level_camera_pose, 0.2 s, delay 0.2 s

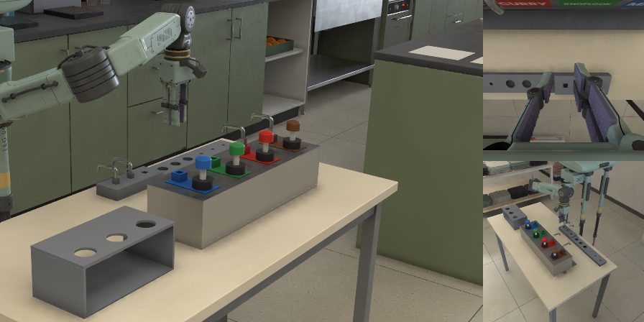R -136 553 1946, 2 100 -1, -56 0 -83, 30. Base. Camera 753, 2 32 95, 100 -5 0
R466638736502600499444500417030 B500500500

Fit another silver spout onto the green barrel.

R444648738501600499444500417030
